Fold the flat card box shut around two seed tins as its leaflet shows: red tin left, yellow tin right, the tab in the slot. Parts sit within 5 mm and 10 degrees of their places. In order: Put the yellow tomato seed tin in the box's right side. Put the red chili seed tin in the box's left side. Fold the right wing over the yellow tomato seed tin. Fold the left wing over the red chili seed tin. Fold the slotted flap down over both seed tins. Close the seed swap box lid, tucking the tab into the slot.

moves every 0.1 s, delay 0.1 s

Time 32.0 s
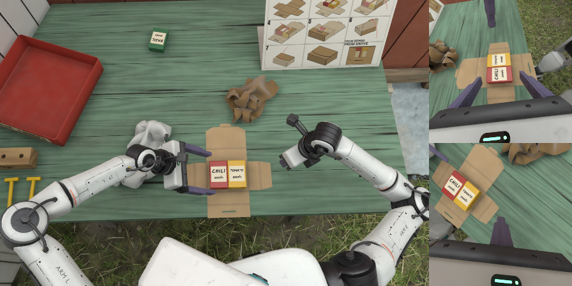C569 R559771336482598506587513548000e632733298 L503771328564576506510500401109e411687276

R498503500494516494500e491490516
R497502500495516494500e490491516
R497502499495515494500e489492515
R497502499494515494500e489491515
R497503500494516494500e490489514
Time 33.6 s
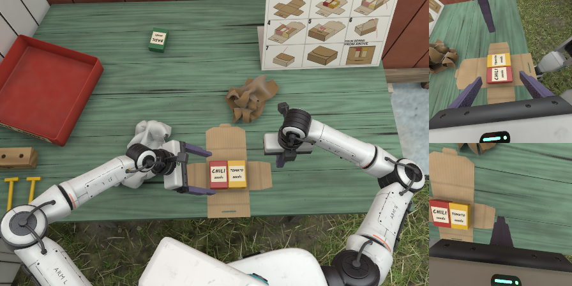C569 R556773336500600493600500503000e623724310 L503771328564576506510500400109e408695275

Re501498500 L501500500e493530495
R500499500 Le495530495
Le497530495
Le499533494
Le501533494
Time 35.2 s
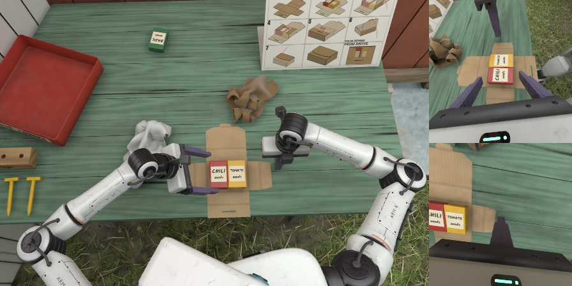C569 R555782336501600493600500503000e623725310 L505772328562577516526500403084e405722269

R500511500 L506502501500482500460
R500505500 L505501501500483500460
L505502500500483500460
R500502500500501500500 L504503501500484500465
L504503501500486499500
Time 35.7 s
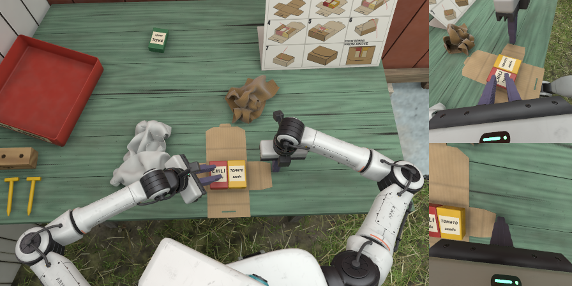C569 R555786336500600493600500503000e623726309 L508773328553577536556500417006e406723269

L503505501500490499500
L502507501500494500500
L500509500
L500510500
L500509500
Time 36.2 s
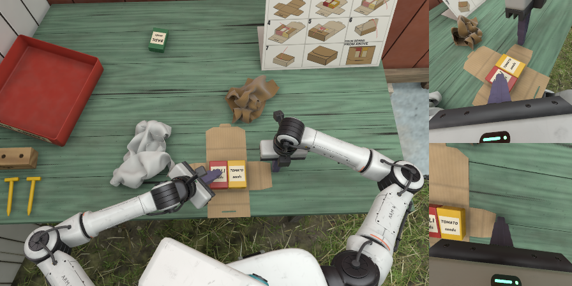C569 R555786336500600493600500503000e623726309 L508776329548576543566500425000e408727269

L500507500
L500507500
hold
hold
R497501500
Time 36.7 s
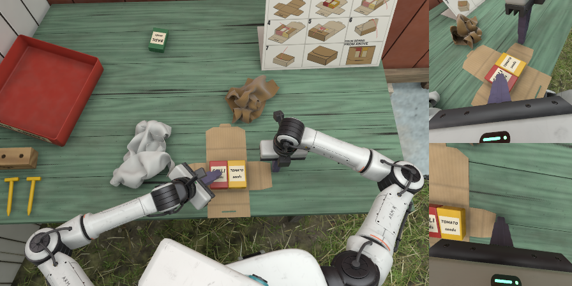C569 R555786336500600494600500502000e623726309 L509777329548576544566501425000e408728269

R494501500
R494500500
R495500500
R496499500500499505500
R496496500500499509500
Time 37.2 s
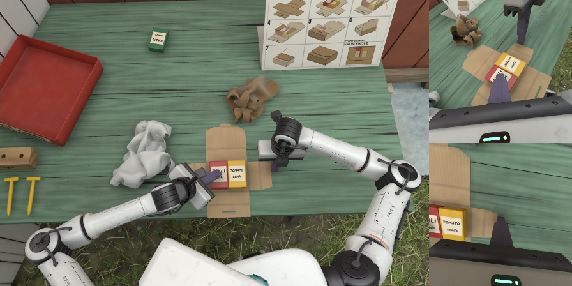C569 R554786336499600493600501503000e623726309 L509777329548576543566501425000e408728269

R494488500499500513500
R491480500499500516500
R485474500500500515500
R483475500500500511500
R496492500500500501500
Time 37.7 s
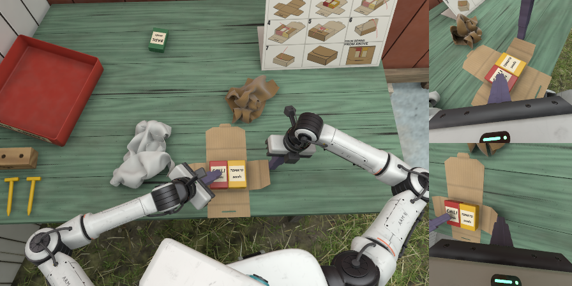C569 R549775335476597493597524503000e630723305 L509777329548576544566501425000e408728269

R514512501500500490500
R516524501500500485500
R510527501500500486500
R502518501
R496506501500500501500
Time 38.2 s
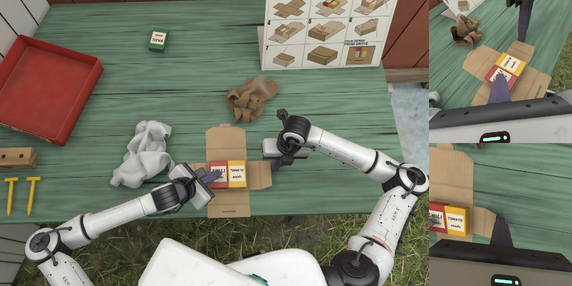C569 R554785336495600492600505503000e625726308 L509777329549576544566501425000e408728269

R495497500500500510500
R495492500500500516500
R494489500500500518500
R493487500500499517500
R492487500505495514500
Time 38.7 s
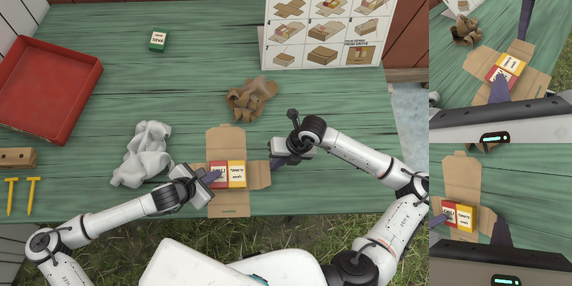C569 R551781335469595492595531503000e634723300 L509777329548576544566501425000e408728269

R491488500510491511500
R489489500512489509500
R488489500513488509500
R486491500513488509500
R485492500512489509500
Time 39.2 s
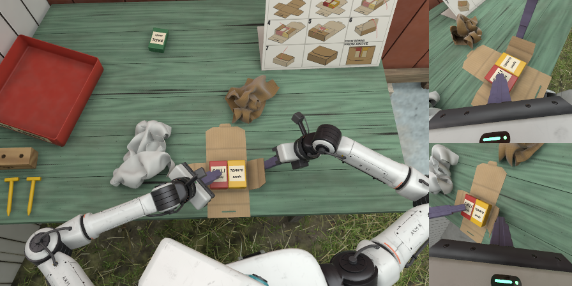C569 R545774335452588505584544531000e641719293 L509777329548576544566501425000e408728269

R484494500512489509500
R483496500512489509500
R482497500512489509500
R480498500513489509500
R477498500513488509500
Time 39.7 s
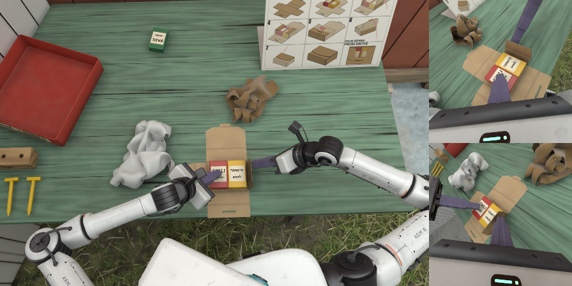C569 R535772335436576513567546558000e643719289 L509777329548576544566501425000e408728269

R475497499512488509500
R476497500512489508500
R479498500513489508500
R484500500513489509500
R490504500512489509500
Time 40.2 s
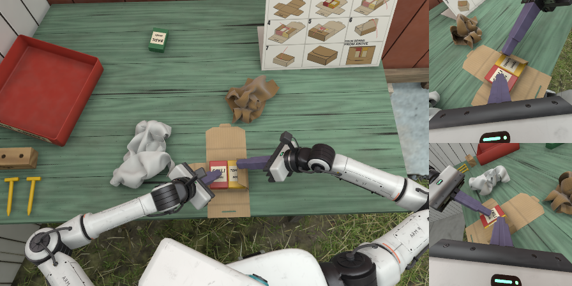C569 R523771335422561514545538581000e642724289 L509777329548576544566501425000e408728269

R494506500512489509500
R497507501513489509500
R495506501513489509500
R492505501513488509500
R491504501513488508500
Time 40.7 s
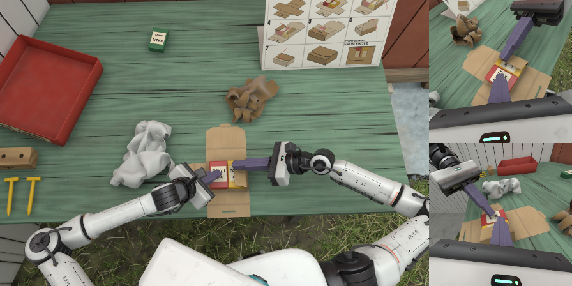C569 R520773335410543509520523595000e641731286 L509777329548576544566501425000e408728269

R492504500513489508500
R495504500513489509500
R498505500513489508500 L500506500
R499509501508494505500 L500502500
R499511501503498501500 L499499500
